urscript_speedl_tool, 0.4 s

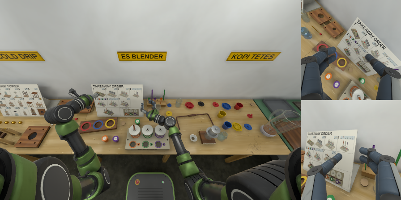R -30 674 501, -41 6 91, 91 0 41, 42, tips 0 -30 146, 12 29 147, -12 29 147. L -364 530 413, -25 73 64, 77 -25 59, 71, tips 0 45 145, 12 -44 146, -12 -44 146. Base. Head 0 52. Camera 896, 0 78 62, 100 0 0

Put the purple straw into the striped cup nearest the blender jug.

speedl(in_tool([-0.086, 0.176, 0.164, -0.26, -0.01, 0.03]), a=5) # right
rq_move(170) # right
set_thumb([0.000, 0.000, 0.000]) # right
set_index([0.000, 0.000, 0.000]) # right
set_middle([0.000, 0.000, 0.000]) # right
speedl(in_tool([0.000, 0.000, -0.001, 0.00, 0.00, 0.00]), a=5) # left
rq_move(108) # left
set_thumb([0.000, 0.000, 0.000]) # left
set_index([0.000, 0.000, 0.000]) # left
set_middle([0.000, 0.000, 0.000]) # left
set_base([0.000, 0.000, 0.000])
set_head([0.00, 0.00])
